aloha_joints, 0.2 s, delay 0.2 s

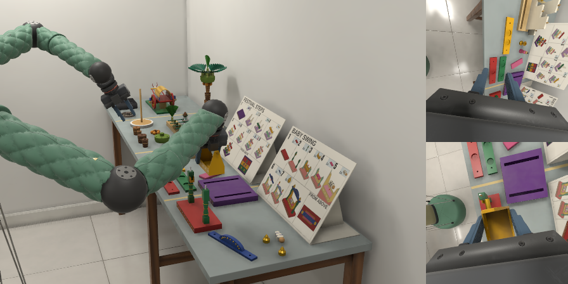R joints 65 45 -63 94 -92 81 -43, 844 -198 214, 3 40 -92, 100 -5 1, 55. L joints 105 60 -113 131 -119 68 -24, 677 241 273, 47 -3 -88, 86 -21 47, 38. Torso joints 751. Base. Camera 209 -1742 867, 37 87 -33, 92 -39 0
[1.838, 1.045, -1.965, 2.290, -2.068, 1.187, -0.422, 0.35, 1.130, 0.779, -1.100, 1.643, -1.600, 1.422, -0.758, 0.50, 0.751, 0.000, 0.000, 0.000]

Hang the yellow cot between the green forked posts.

[1.838, 1.044, -1.966, 2.288, -2.068, 1.187, -0.423, 0.35, 1.066, 0.789, -1.122, 1.725, -1.644, 1.362, -0.694, 0.41, 0.751, 0.000, 0.000, 0.000]
